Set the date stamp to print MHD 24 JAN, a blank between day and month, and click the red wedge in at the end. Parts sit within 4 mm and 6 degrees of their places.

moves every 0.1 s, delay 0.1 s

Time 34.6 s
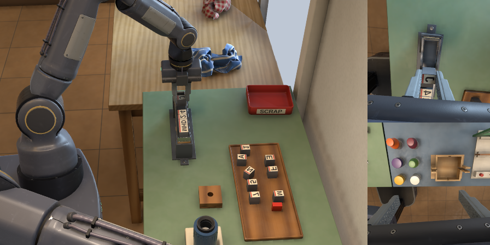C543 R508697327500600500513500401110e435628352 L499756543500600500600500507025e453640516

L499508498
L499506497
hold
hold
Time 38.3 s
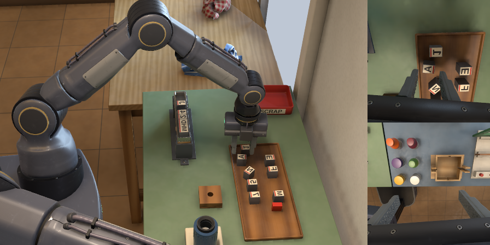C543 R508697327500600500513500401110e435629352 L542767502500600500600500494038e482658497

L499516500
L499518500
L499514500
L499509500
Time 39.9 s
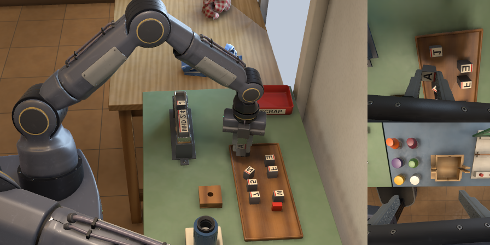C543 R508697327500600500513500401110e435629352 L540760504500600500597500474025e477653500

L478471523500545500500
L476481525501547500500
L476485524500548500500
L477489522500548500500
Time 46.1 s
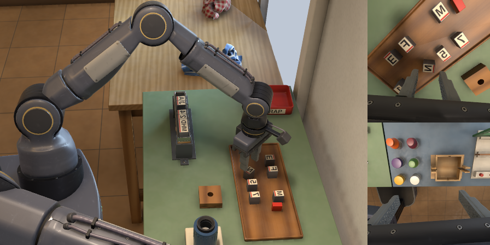C543 R508697327500600500513500401110e435629352 L546767490500600500432500427038e483664507

hold
L499508500
L499516500
L499518500
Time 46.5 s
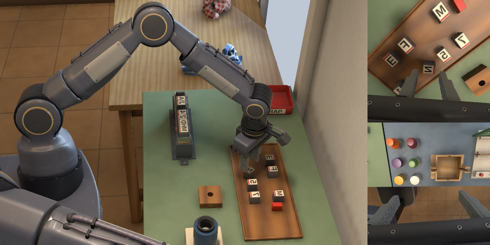C543 R508697327500600500513500401110e435629352 L546770490500600500432500427038e484665507

L499514500
L499510500
L499506500500500500482
L499502500
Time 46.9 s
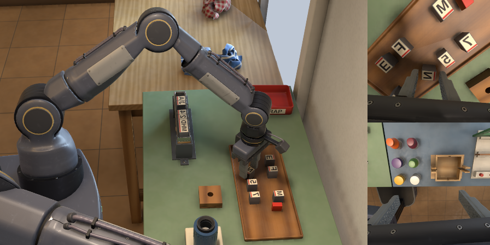C543 R508697327500600500513500401110e435629352 L546775490500600500431500427038e486668506

hold
hold
hold
hold
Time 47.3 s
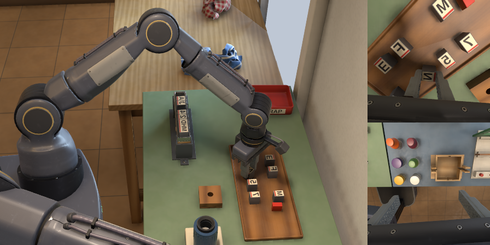C543 R508697327500600500513500401110e435629352 L546775490500600500432500427025e486668506

L499497501
L499487501
L498475501
L494461506500502500500
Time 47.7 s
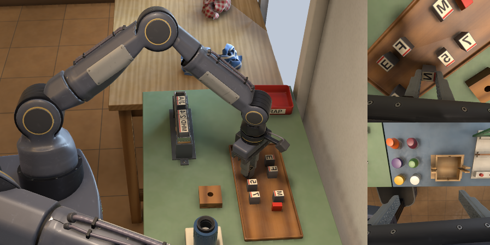C543 R508697327500600500513500401110e435629352 L546770490500600500432500427025e484665507

L487454515500506500500
L478456528500510500500
L470467538500513500500
L465475546500516500500
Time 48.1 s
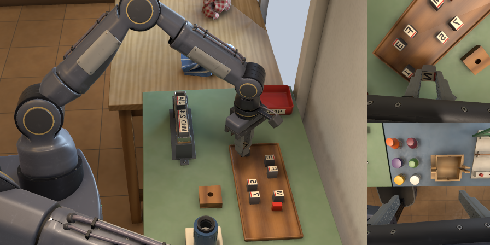C543 R508697327500600500513500401110e435629352 L538753500500600500423500436025e472654514

L463481548500518500500
L462486548500519501500
L461490549500520501500
L462493548500520500500
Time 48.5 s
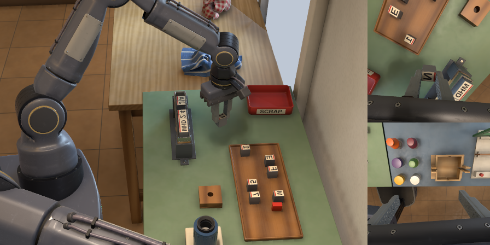C543 R508697327500600500513500401110e435629352 L523747521500600500409500459025e456647524

L461495549500520500500
L460498549500518500500
L461501548500516500500
L467504542500513500500
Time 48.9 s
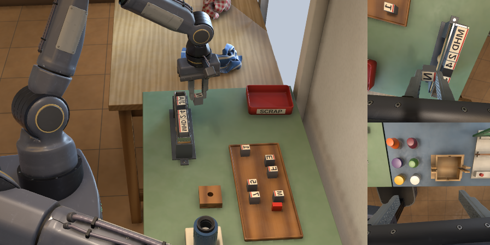C543 R508697327500600500513500401110e435629352 L508746541500600499401500484025e443644530

L472506537500510500500
L479507526501506500500
L486506517
L493504507
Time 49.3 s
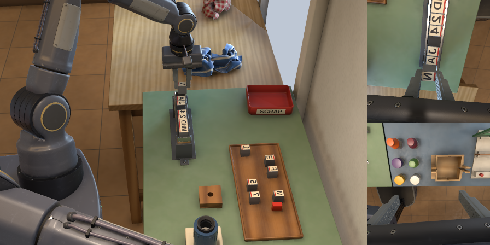C543 R508697327500600500513500401110e435629352 L499749553500600500400500494025e438645533

hold
hold
L499499500
L499500500
L499505499500501500500
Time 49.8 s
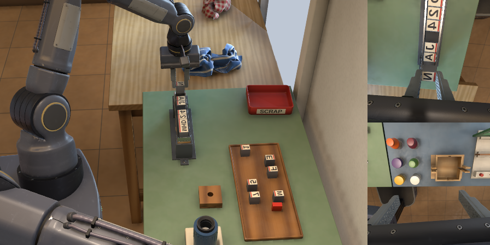C543 R508697327500600500513500401110e435629352 L499750554500600500400500493025e438645533

L499510499
L500513499
L500513499
L499512498
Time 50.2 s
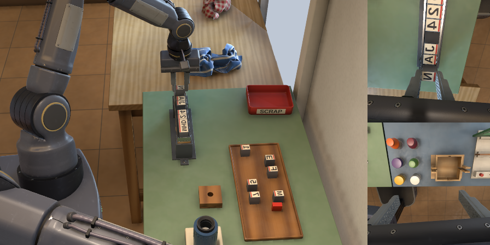C543 R508697327500600500513500401110e435629352 L499755553500600500400500494025e440647535

L499510499500500500500
L499508498
L500506497
hold
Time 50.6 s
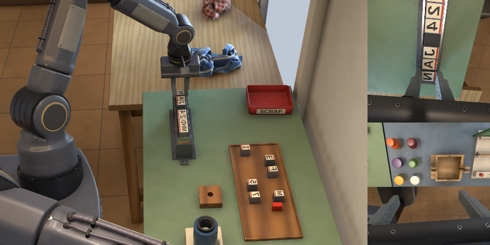C543 R508697327500600500513500401110e435629352 L499758552500600500400500494025e442648535

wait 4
L499500499
hold
hold
L499500499500500500513
hold
hold
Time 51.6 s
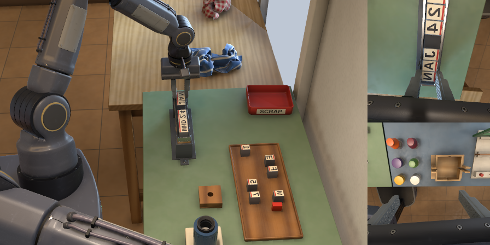C543 R508697327500600500513500401110e435629352 L499759552500600500400500494026e442648535

hold
L500492499
L500481498
L509477487
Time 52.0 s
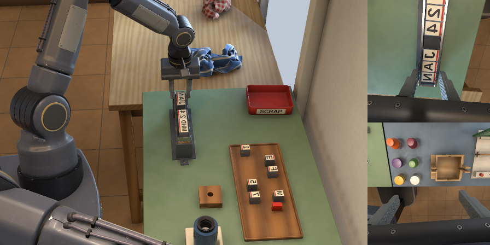C543 R508697327500600500513500401110e435629352 L499757552500600500400500494038e441647534

L523482468
L535491452500501500500
L539497446
L539500446500501500500
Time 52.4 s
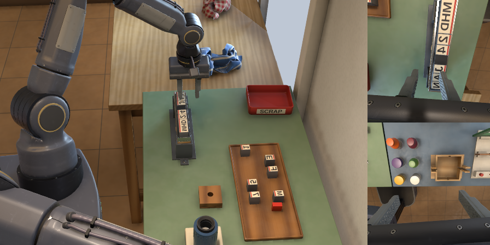C543 R508697327500600500513500401110e435629352 L509751538500600500400500495038e448646530

L538502446500502500500e533512490
L537504447e534514489
L538505447e537515484
L539506447499501499500e539515479
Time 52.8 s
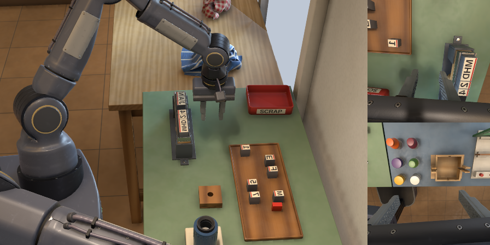C543 R508697327500600500513500401110e435629352 L525752515500600500400500497038e462651524

L539507446499502499500e539518476
L538508447500502500500
L537509448500502500500
L538511447
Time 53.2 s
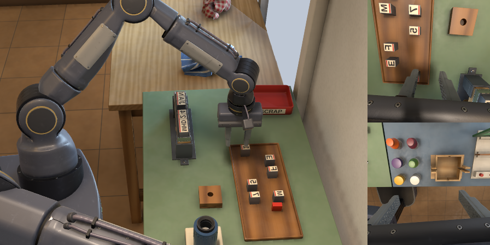C543 R508697327500600500513500401110e435629352 L541756493499600500400499499038e478660512

L538514447500501499500
L535515451
L530516458500501499500
L524515468
